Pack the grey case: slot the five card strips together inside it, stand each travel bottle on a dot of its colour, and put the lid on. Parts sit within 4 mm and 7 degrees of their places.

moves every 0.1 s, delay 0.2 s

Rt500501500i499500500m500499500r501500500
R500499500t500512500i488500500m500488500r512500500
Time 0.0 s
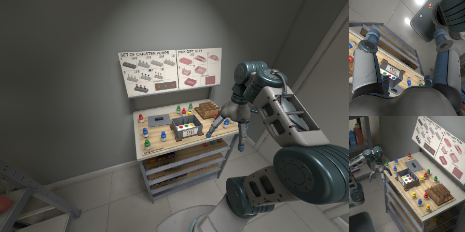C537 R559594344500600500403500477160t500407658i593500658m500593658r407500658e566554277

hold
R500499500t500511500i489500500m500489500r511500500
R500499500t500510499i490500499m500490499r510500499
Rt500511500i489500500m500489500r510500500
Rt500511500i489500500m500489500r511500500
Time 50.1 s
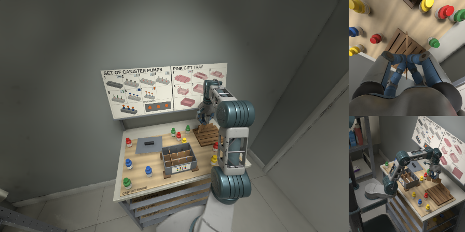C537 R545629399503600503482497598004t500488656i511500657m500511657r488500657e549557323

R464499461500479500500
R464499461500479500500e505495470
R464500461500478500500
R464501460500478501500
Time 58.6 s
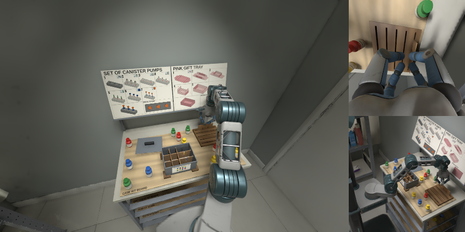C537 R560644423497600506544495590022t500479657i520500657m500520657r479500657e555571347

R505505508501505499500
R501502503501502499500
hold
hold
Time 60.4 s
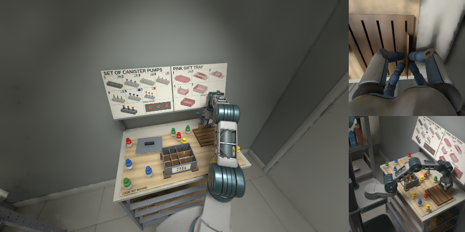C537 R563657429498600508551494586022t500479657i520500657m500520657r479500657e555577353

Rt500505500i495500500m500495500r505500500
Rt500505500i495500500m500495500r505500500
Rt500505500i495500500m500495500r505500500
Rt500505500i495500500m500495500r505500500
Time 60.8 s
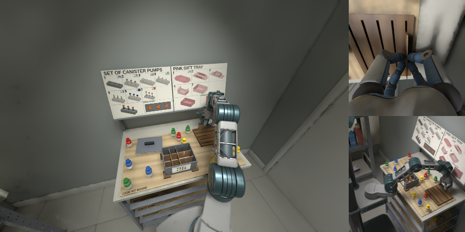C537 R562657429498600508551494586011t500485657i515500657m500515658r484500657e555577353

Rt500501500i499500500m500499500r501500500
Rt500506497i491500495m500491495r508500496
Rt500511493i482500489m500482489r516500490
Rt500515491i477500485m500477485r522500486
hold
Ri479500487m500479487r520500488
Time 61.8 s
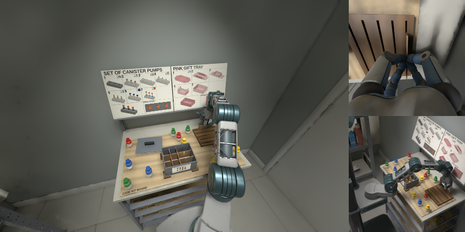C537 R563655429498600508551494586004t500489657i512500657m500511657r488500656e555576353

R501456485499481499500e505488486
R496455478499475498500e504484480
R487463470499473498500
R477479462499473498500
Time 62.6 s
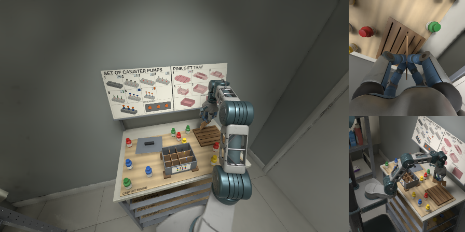C537 R553631408498600507494493600004t500489657i512500657m500511657r488500656e553560330

R467501455499476499500
R467501455499476498500
R467501456500476498500
R466501456500476499500
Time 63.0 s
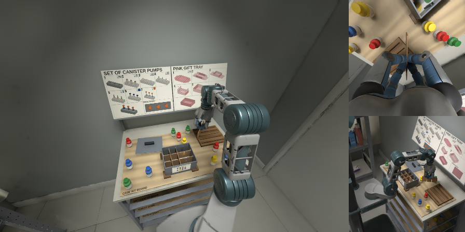C537 R539631389499600506459494591004t500489657i512500657m500511657r488500656e552554313

R467500456500476499500
R468500457500477499500
R471501462500479499500
R476501468500483499500
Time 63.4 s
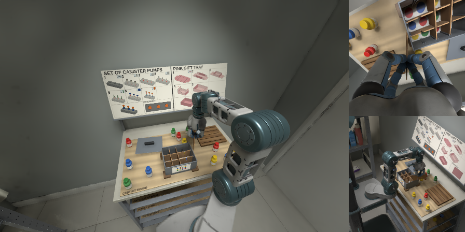C537 R526632370499600507430494571004t500489657i512500657m500511657r488500656e554553299

R482500477499487500500
R488500485499492500500
R494500492499496500500
R497500497
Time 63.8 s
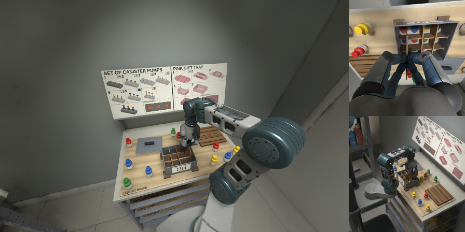C537 R517632358499600507416495553004t500489657i512500657m500511657r488500656e557553294

hold
hold
hold
hold
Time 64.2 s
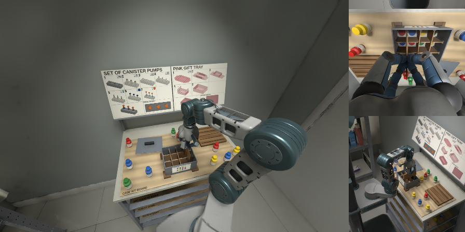C537 R515632356499600507414495551004t500489657i512500657m500511657r488500656e556553294

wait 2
R500503499500499502500
R501506499499498504500
R501507499
R500506499
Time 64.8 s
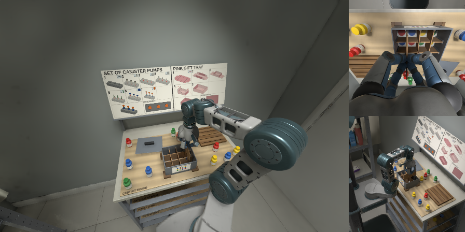C537 R516633356497600506414494551004t500489657i512500657m500511657r488500656e557553293

R500506498
R501505498
R501506499
R500508500499500500500
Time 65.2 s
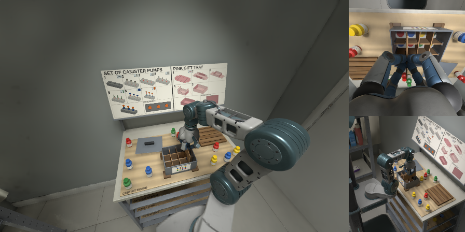C537 R516636356495600506414493550004t500489657i512500657m500511657r488500656e557553293

R499511502498500500500
R499515503497500499500
R499520503496500499500
R499523503496500499500
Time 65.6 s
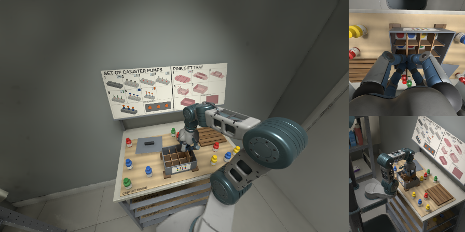C537 R516640356495600504414494550004t500489657i512500657m500511657r488500656e555553296

R500523502
R500522500499500500500
R500518500
R500513500
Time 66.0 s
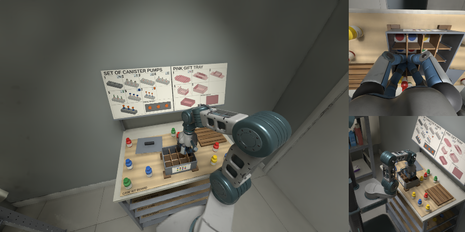C537 R515649357496600499414497550003t500489657i512500657m500511657r488500656e551553302

R501507500
hold
R500501500
hold
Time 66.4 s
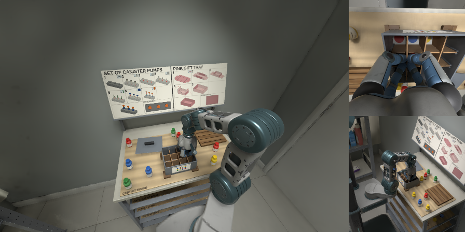C537 R515653357496600499414498550003t500489657i512500657m500511657r488500656e550553304

hold
Rt500507496i489500494m500489494r510500495
Rt500501500i499500500m500500499r501500500
Rt500498500i502500500m500502500r498500500
Rt500496500i504500500m500504500r496500500
Rt500492500i507500500m500507500r492500500
Rt500491500i508500500m500508500r491500500
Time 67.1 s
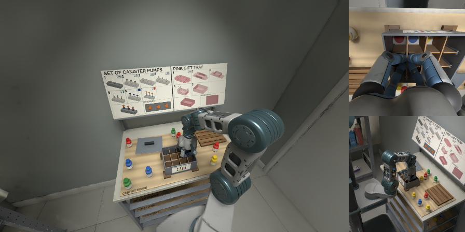C537 R515653357496600499414497550008t500487657i514500657m500514657r487500657e550553304

Rt500494500r494500500
Rt500495500i503500500m500503500r498500500
R500496500t500497501
R500490499t500501499i495500498m500495498r504500498
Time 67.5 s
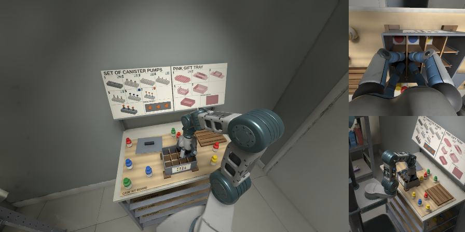C537 R515653357496600499414497550022t500480656i520500657m500521657r478500657e550553304

R499487500500500499500t500507497i489500495m500489495r510500495
R497489500501501497500t500511495i483500492m500483492r516500492
R494494500501501496500t500499502i504500502m500503502r497500502
R491499498t500498501i501500501m500500501r499500501
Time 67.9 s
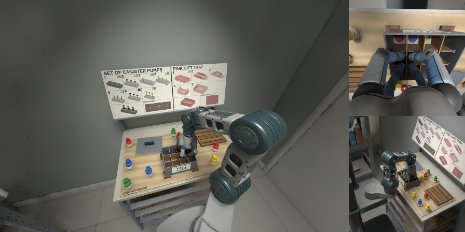C537 R515649357497600499414498551014t500482655i514500654m500515654r484500654e551553302

R492503499t500494504i510500505m500509505r491500505
R496508500t500497502
R499510500i506500502m500506502
R500510500t500498501
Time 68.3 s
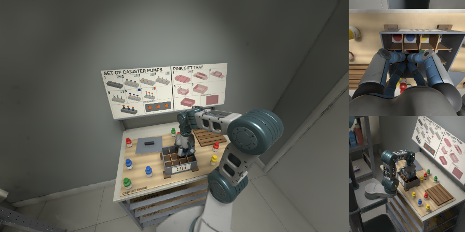C537 R512649356500600500414500551017t500481656i517500656m500517656r483500656e549553303

R500508500r497500501
hold
R500496500t500498501
R500485500t500497501r498500501
